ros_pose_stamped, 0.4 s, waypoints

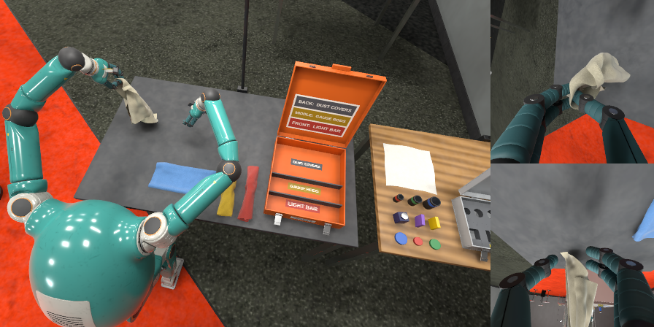R 637 -181 167, 13 53 -84, -99 6 -11, 42, tips 0 -30 146, 12 28 147, -12 28 147. L 643 97 333, 53 -10 -85, -85 -7 -52, 0, tips 0 7 146, 12 -5 147, -12 -4 146. Base. Camera -51 -524 1124, 46 4 -89, 18 -98 5
right_pose: {position: {x: 0.6371, y: -0.1805, z: 0.1672}, orientation: {x: -0.667, y: 0.689, z: 0.151, w: 0.240}}
right_gripper: {position: 0.0416}
right_thumb: {thumb_x: 0.0000, thumb_y: -0.0303, thumb_z: 0.1456}
right_index: {index_x: 0.0115, index_y: 0.0284, index_z: 0.1466}
right_middle: {middle_x: -0.0115, middle_y: 0.0283, middle_z: 0.1465}
left_pose: {position: {x: 0.6425, y: 0.0969, z: 0.3333}, orientation: {x: -0.695, y: 0.663, z: -0.233, w: 0.152}}
left_gripper: {position: 0.0000}
left_thumb: {thumb_x: 0.0000, thumb_y: 0.0073, thumb_z: 0.1457}
left_index: {index_x: 0.0115, index_y: -0.0049, index_z: 0.1470}
left_middle: {middle_x: -0.0115, middle_y: -0.0036, middle_z: 0.1455}
base: {forward: 0.0000, left: 0.0000, turn_left: 0.000}

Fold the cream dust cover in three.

right_pose: {position: {x: 0.6289, y: -0.1855, z: 0.1718}, orientation: {x: -0.653, y: 0.680, z: 0.190, w: 0.276}}
right_gripper: {position: 0.0418}
right_thumb: {thumb_x: 0.0000, thumb_y: -0.0302, thumb_z: 0.1451}
right_index: {index_x: 0.0115, index_y: 0.0288, index_z: 0.1467}
right_middle: {middle_x: -0.0115, middle_y: 0.0287, middle_z: 0.1466}
left_pose: {position: {x: 0.6385, y: 0.0994, z: 0.4066}, orientation: {x: -0.683, y: 0.635, z: -0.301, w: 0.198}}
left_thumb: {thumb_x: 0.0000, thumb_y: -0.0223, thumb_z: 0.1266}
left_index: {index_x: 0.0115, index_y: 0.0196, index_z: 0.1328}
left_middle: {middle_x: -0.0115, middle_y: 0.0175, middle_z: 0.1335}
base: {forward: -0.0002, left: -0.0001, turn_left: 0.000}
